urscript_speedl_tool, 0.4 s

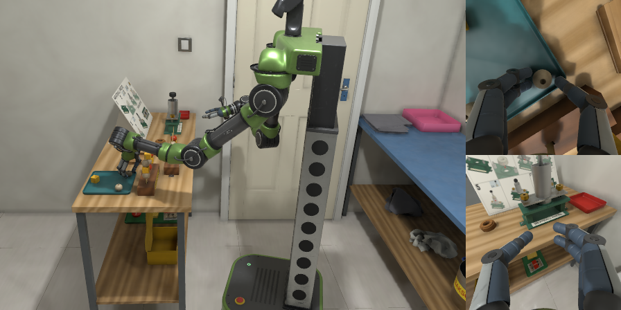R -118 783 2202, -88 34 32, 34 0 94, 32, tips 0 -26 146, 12 24 147, -12 24 147. L -440 876 1652, -18 96 19, 58 -5 81, 36, tips 0 27 145, 12 -26 146, -12 -26 146. Base. Camera 904, 2 42 91, 100 -4 0

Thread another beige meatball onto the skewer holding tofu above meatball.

speedl(in_tool([0.000, 0.000, 0.000, 0.00, 0.00, 0.00]), a=5) # right
rq_move(190) # right
set_thumb([0.000, 0.000, 0.000]) # right
set_index([0.000, 0.000, 0.000]) # right
set_middle([0.000, 0.000, 0.000]) # right
speedl(in_tool([0.001, 0.001, 0.001, 0.00, 0.00, 0.00]), a=5) # left
rq_move(200) # left
set_thumb([0.000, -0.011, 0.000]) # left
set_index([0.000, 0.010, 0.000]) # left
set_middle([0.000, 0.010, 0.000]) # left
set_base([0.000, 0.000, 0.000])
